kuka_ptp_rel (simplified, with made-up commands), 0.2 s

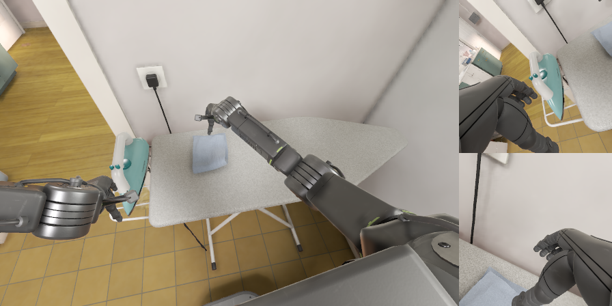R joints 44 13 -38 62 16 -49 47, 701 -117 970, 19 24 -95, 97 -19 14, 71, tips 12 -3 104, 18 81 106, 3 81 105, -11 82 102, -23 81 90. L joints 116 40 -141 139 39 -70 125, 414 170 1062, 0 0 -100, -98 -20 0, 70, tips 12 2 105, 18 -81 105, 3 -80 106, -11 -81 102, -23 -78 90. Torso joints 870. Camera 127 -20 1533, 59 -18 -79, -29 -96 0

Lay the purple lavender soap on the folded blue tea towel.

R: PTP_REL {A1 -4.72, A2 5.88, A3 0.71, A4 9.99, A5 -1.08, A6 -5.59, A7 4.16}
R: GRIP(71.3)
L: PTP_REL {A1 0.04, A2 0.07, A3 -0.04, A4 0.00, A5 -0.01, A6 0.05, A7 -0.05}
